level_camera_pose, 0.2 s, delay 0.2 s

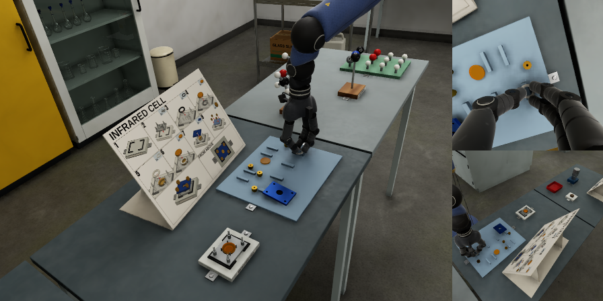R 165 654 939, 0 100 0, 86 0 52, 3, tips 0 -13 177, 15 12 179, -15 13 179. Camera 684, -6 57 82, 100 10 0
R541663485500600500586500552003t500500500i500500500m500500500

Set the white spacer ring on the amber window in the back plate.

R541659485500600500586500552000t500507498i500495498m500494498
